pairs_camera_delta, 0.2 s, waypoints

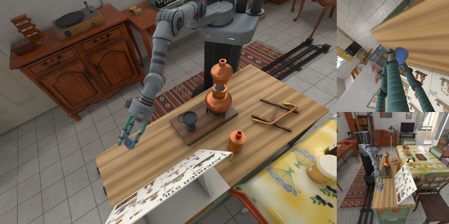R -187 133 739, -45 87 22, 57 9 82, 51. Base. Camera 722, -16 -59 -79

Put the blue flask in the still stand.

position x=+41 y=-30 z=+2 rotation rx=+1.1 ry=+2.1 rz=+2.6 grip=-3 | base forward=+0 left=+0 turn_left=+0.0
